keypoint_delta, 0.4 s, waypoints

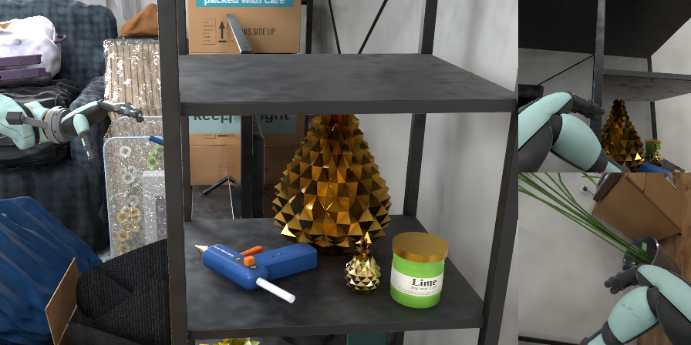R -385 210 449, 89 -7 45, 43 43 -79, 81, tips 13 -10 103, 18 89 104, 3 90 105. L -241 294 1016, 64 34 -69, -70 63 -34, 81, tips 13 10 103, 18 -89 104, 3 -90 105. Camera 1125, 0 33 94, 100 -1 0

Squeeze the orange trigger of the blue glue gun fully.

R500500500500500500500500500 L527492422502569576500551518t500500500i500500500m500500500
